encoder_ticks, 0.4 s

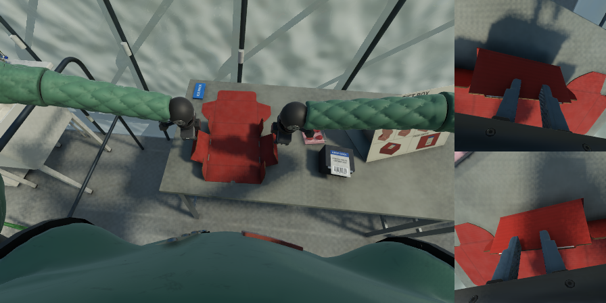R joints 73 51 -107 124 47 -68 -1, 609 -178 138, 26 3 -97, -96 8 -25, 28. L joints 77 49 -113 123 47 -65 2, 610 172 138, 25 -3 -97, 96 8 25, 28. Torso joints 909. Base. Head 3 60. Camera 137 3 831, 49 3 -87, 6 -100 0
2877,2624,827,3454,2579,1279,2038,28,2929,2604,766,3452,2587,1303,2069,28,909,0,0,2048,2085,2727

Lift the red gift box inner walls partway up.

2875,2722,811,3430,2590,1359,1935,28,2932,2709,732,3449,2557,1377,1983,28,910,0,0,2048,2083,2727
